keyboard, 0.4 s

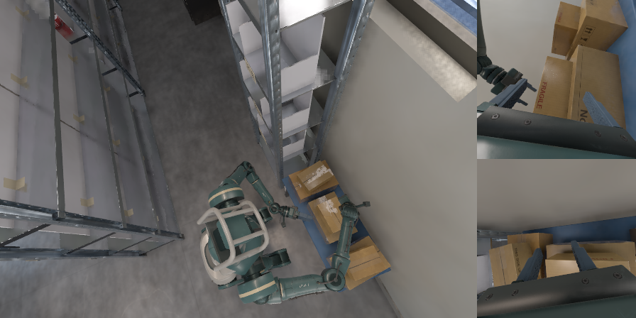R 355 1353 267, 23 87 44, 48 29 -83, 56. L 152 1440 189, 95 0 -33, 0 100 0, 110. Base. Camera 1619, -17 91 38, 98 19 0

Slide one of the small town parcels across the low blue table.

R> d1 f40 w1 L> d14 f3 s1 q1
